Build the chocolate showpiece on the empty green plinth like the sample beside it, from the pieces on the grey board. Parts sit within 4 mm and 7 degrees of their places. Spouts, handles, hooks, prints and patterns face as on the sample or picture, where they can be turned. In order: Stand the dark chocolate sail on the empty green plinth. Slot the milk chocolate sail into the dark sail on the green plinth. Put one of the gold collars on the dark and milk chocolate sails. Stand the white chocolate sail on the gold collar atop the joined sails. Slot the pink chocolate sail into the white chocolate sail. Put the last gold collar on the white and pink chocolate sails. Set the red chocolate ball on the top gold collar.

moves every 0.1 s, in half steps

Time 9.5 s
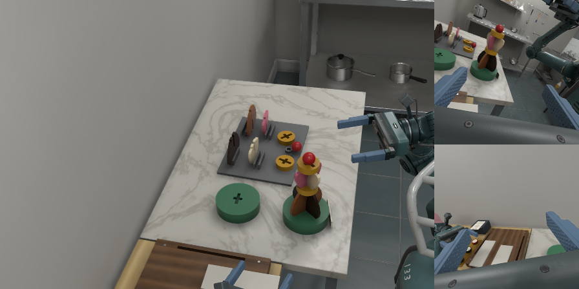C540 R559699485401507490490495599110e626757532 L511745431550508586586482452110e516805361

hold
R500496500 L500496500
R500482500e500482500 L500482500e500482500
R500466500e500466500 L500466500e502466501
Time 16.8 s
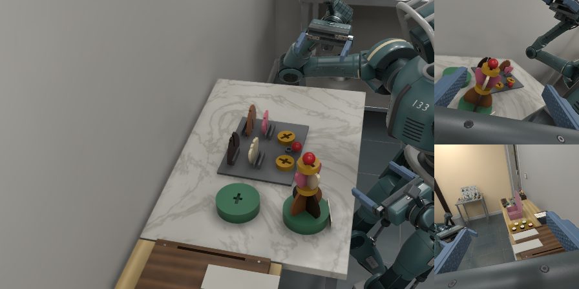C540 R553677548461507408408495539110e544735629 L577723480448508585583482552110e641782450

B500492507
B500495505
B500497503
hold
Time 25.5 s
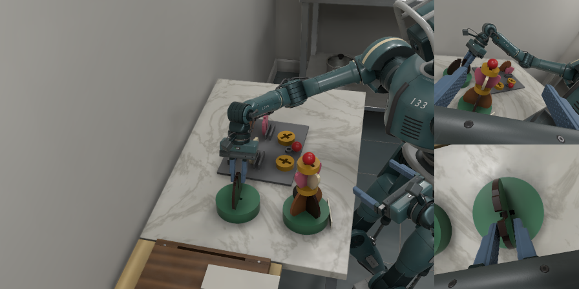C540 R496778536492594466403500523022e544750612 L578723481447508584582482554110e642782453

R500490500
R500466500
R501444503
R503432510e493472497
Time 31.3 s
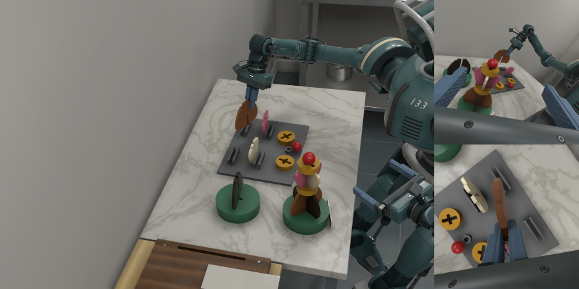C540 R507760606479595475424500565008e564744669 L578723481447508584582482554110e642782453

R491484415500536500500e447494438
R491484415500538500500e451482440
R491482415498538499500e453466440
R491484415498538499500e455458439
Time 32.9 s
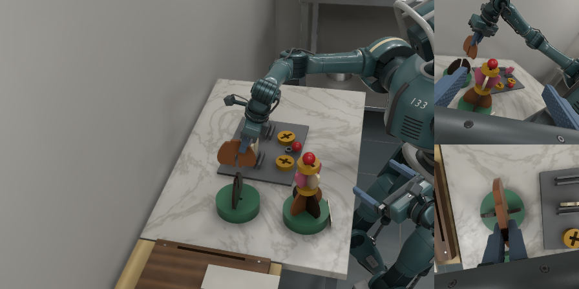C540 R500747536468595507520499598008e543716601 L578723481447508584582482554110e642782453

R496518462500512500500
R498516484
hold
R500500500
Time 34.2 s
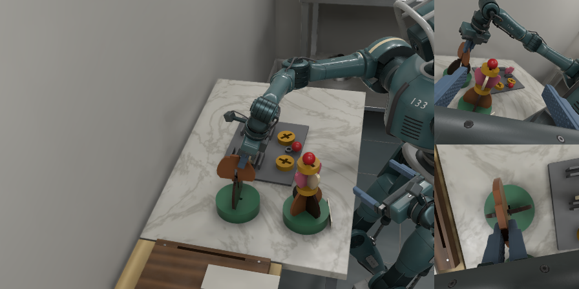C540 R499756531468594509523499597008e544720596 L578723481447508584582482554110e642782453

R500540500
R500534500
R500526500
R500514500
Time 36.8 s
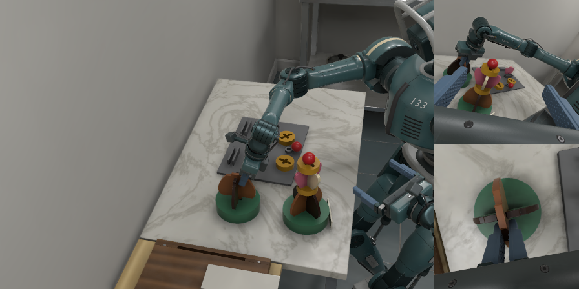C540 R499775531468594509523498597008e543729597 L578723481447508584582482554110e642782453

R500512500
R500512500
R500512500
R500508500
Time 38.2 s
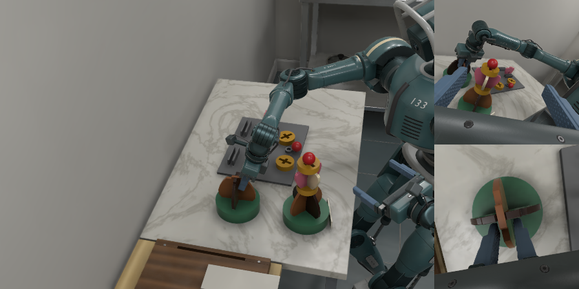C540 R499776531468594509523498597022e543730597 L578723481447508584582482554110e642782453

R503436503
R509438516500502500500
R524458548498506499500
R541482576498510499540
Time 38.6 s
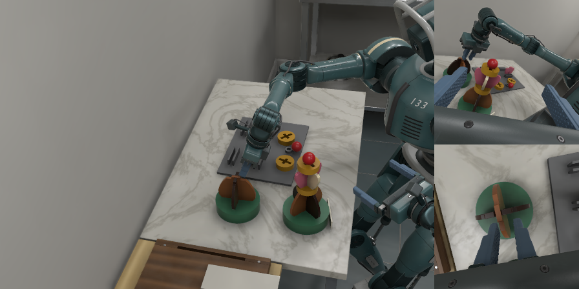C540 R501764535468594509525499597022e542725602 L578723481447508584582482554110e642782453

R548504595501512498540
R550518595501512498540e496502602
R550524597499512497540e502502602
R548524596499512497500e509492601 Le501500498
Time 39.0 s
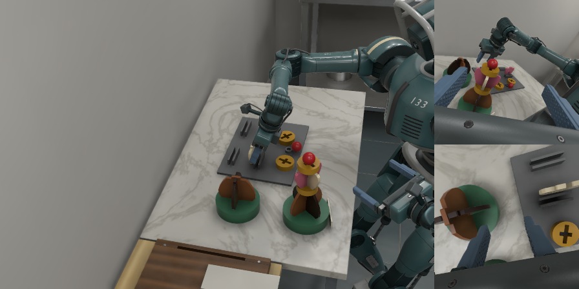C540 R511766554469594511532500595055e541725623 L578722481447508584582482554110e642782453

R548526595501512496500e515492592
R550524595501512498500e521494592
R550524595499512497500e528508597
R550524597499512497500
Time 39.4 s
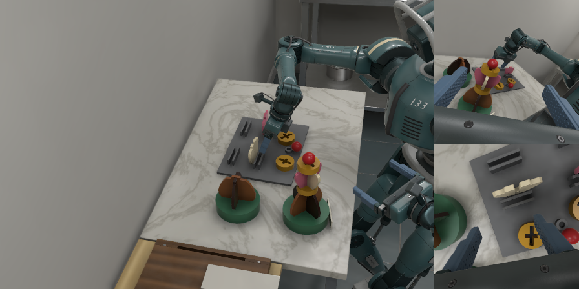C540 R521771574471595512540500592077e546725643 L578722481447508584582482554110e642782452

R550526597499512497500
R548526595501512498500
R548526595501512498500
R546528589501512498500
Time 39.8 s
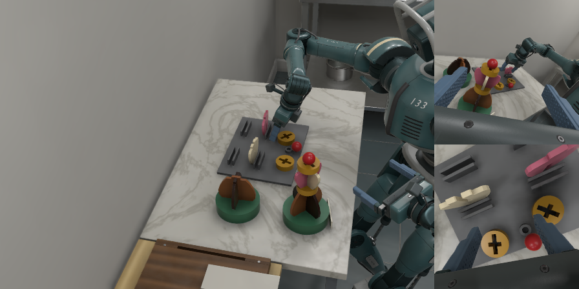C540 R531776594473595514547501588077e556728661 L578723481447508584582482554110e642782453

R544540584501512498500
R538548571499510497500
R525548546501506498500
R511540522501504498500
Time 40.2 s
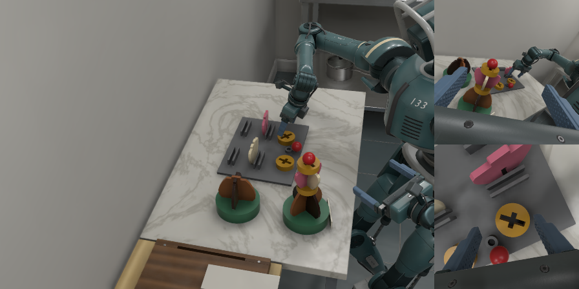C540 R539785608475595515553501585077e568731674 L578722481447508584582482554110e642782453

R502524505
hold
hold
hold
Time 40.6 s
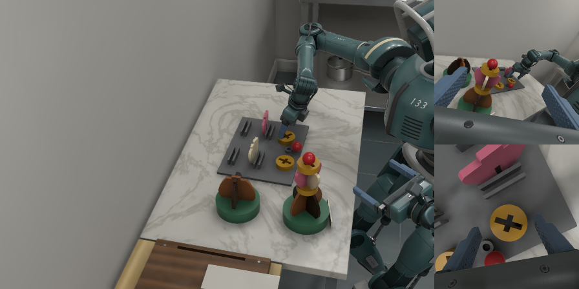C540 R539788609475596516554500584077e568731675 L578723481447508584582482554110e642782453

R499516502500498500500
R499532504500496500500
R499540504500496500500
R499536502
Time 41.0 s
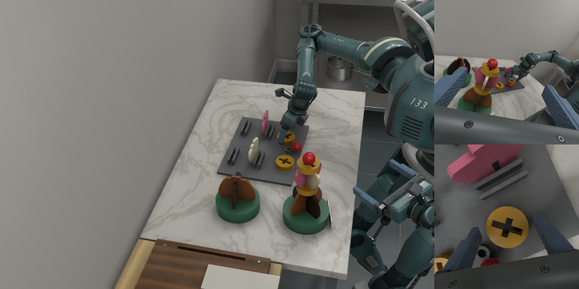C540 R539794609475596515552500585077e569733675 L578723481447508584582482554110e642782453

R500526500
R501520498
R500510500
hold
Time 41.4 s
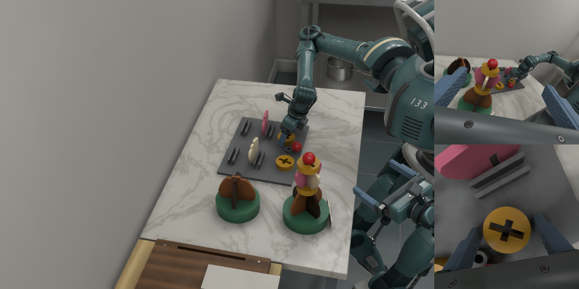C540 R539798609475596515552500585077e568735675 L578723481447508584582482554110e642782453

hold
R501500498500500500484
hold
R500500500
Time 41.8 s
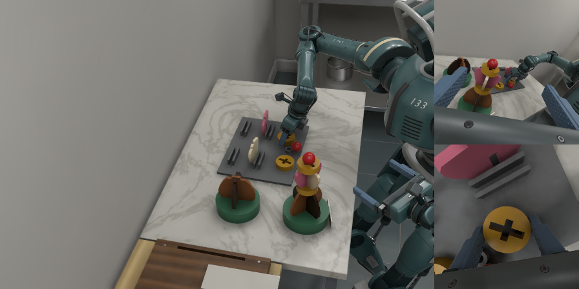C540 R539798609475596515552500585062e568735675 L578723481447508584582482554110e642782453

hold
hold
hold
R501474498500498500500
R498448495500496500500e499476504
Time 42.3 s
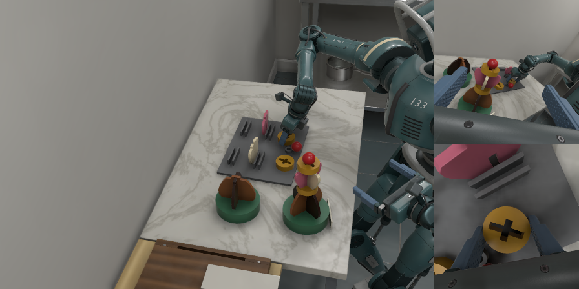C540 R539796609475596515552500586062e569734675 L578723481447508584582482554110e642782453

R487422478500486500500
R475410460500478500500
R464418438498472499500
R456434422498472499500
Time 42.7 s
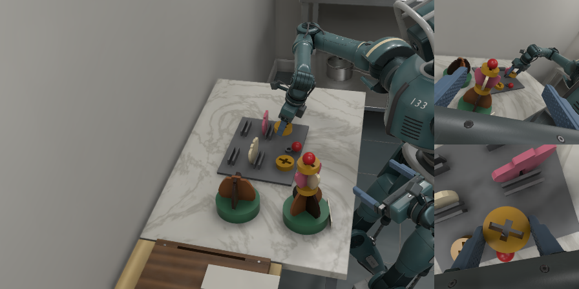C540 R535780602473596511540500592062e563729671 L578723481447508584582482554110e642782453

R448452410500472500500
R445464405499472502500
R443472400499472502500
R444476402499472502500e455482413
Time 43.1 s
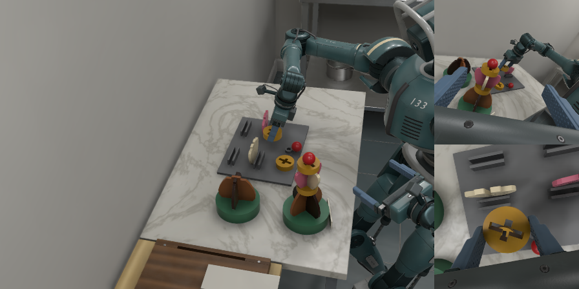C540 R524771583472596506521500598062e551726655 L578723481447508584582482554110e642782453

R443476400499472502500
R443476400499472502500
R444478402497472501500
R442478402497472501500
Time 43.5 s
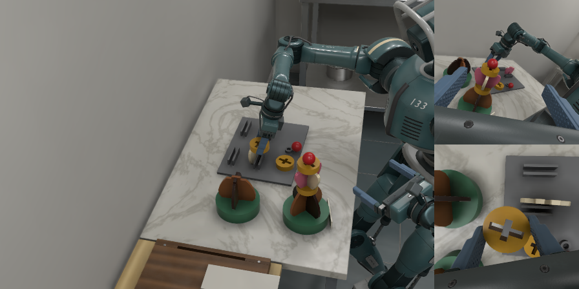C540 R512767562471596500501500600062e544723636 L578723481447508584582482554110e642782452

R442478402497474501500
R444478402499474502500
R443482404499472502500
R448488410499474502500
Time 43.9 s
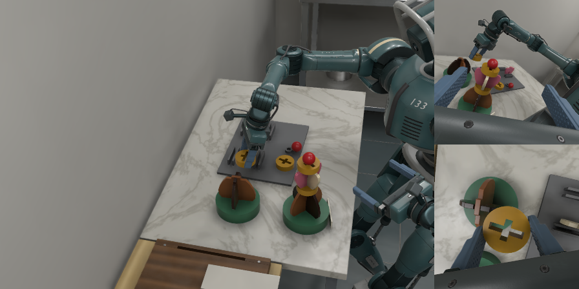C540 R502763544472596495484500599062e541721616 L578723481447508584582482554110e642782452

R460504432499482502500
R475516460499492502500
R485516483
hold
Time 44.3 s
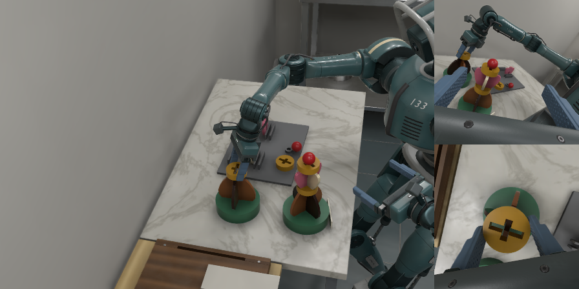C540 R495764532473596492473500596062e542722605 L578723481447508584582482554110e642782452

R499502502
hold
hold
R500502500499498502500
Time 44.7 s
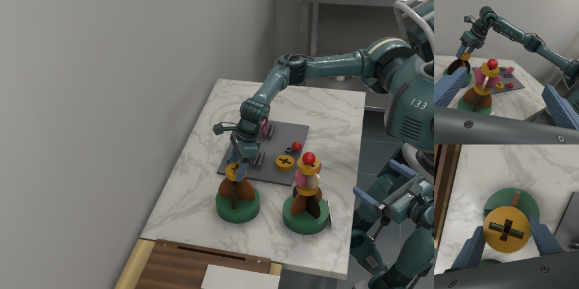C540 R495765532472596492473501596062e542722605 L578723481447508584582482554110e642782452

R500506500502496501500
R499508502502496501500
R500510500
R500510500
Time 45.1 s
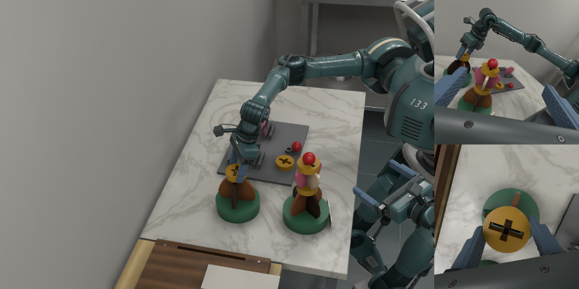C540 R494766532472596492471500596062e542723605 L578723481447508584582482554110e642782452

R500512500
R500510500
R500512500
R500510500
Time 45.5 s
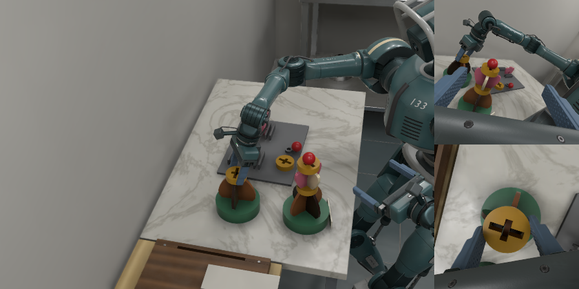C540 R494769532472596492471500596062e542724606 L578723481447508584582482554110e642782452

R500508500
hold
hold
hold
R500500500
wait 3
R500500500500500500513
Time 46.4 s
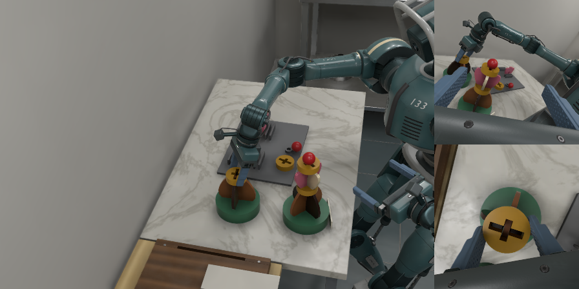C540 R495769532472596492471500596062e542724606 L578723481447508584582482554110e642782452

hold
hold
hold
R500498500
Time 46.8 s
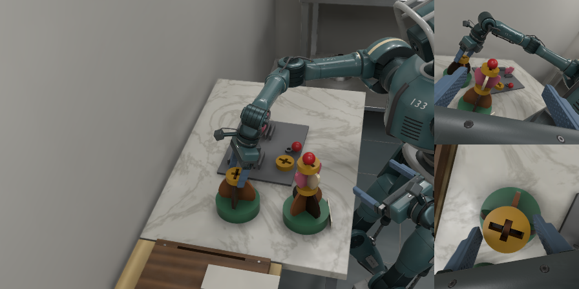C540 R495769532472596492471500596075e542724606 L578723481447508584582482554110e642782452

R500482500
R501460503
R506452522499490502500
R514460546499476502462
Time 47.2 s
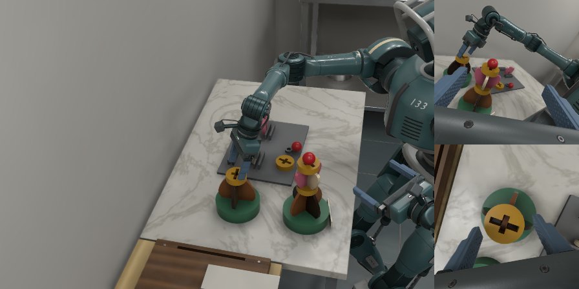C540 R495762535471595490466499594075e541721607 L578723481447508584582482554110e642782452

R518480568499468502500
R520498575499464502500
R521510577499462502500
R521514577500462500500
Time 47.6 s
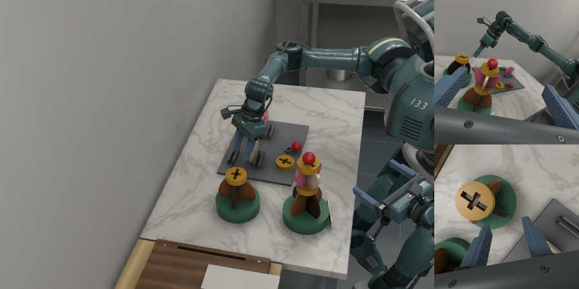C540 R500762550474595483443499582041e542722627 L578723481447508584582482554110e642782452

R521514577500464500500
R522514575497464501500
R521516577497464501500
R522516580500462500500
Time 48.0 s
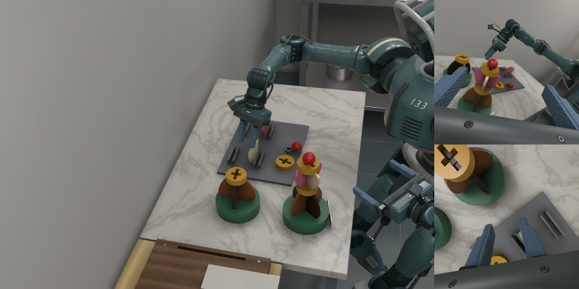C540 R504765566479595475424500565037e547726646 L578723481447508584582482554110e642782452

R523516578500462500500
R522514575499462502500
R522518575499464502500
R519522570500466500500
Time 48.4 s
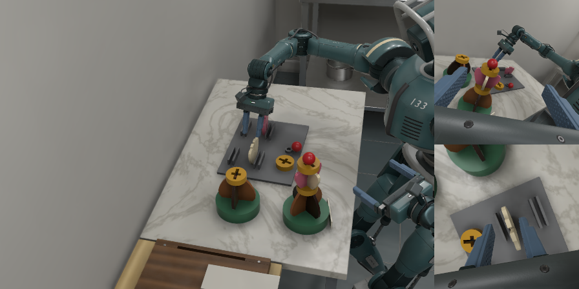C540 R509768582485594470409500542037e555729661 L578723481447508584582482554110e642782452

R515528553500476500500
R509532532500486500500
R507524516
R502510505
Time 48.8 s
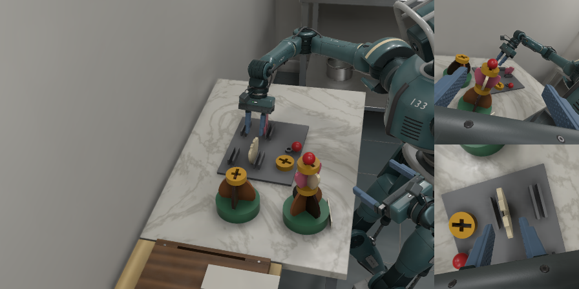C540 R511774588489594468406500534037e561731667 L578723481447508584582482554110e642782452

hold
hold
R501524498500498500500
R501546498500496500487
R501560498
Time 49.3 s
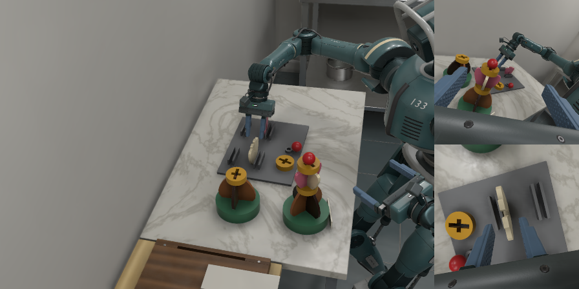C540 R511777588489594469406500533037e561733667 L578723481447508584582482554110e642782452

R500556500
R500546500
R500530500
R500514500
